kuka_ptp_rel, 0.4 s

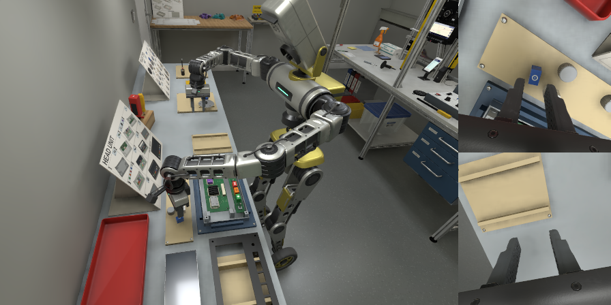R joints 79 68 -75 118 -91 97 -30, 380 -290 1033, 0 0 -100, 98 -19 0, 40. L joints 82 20 -95 47 90 -80 -145, 594 193 925, 0 0 -100, 14 -99 0, 28. Torso joints 475. Base. Camera 653 736 1645, -31 -70 -64, -93 37 5

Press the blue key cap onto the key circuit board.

L: PTP_REL {A1 -1.21, A2 -0.58, A3 -0.20, A4 -0.83, A5 -0.80, A6 1.21, A7 -0.62}
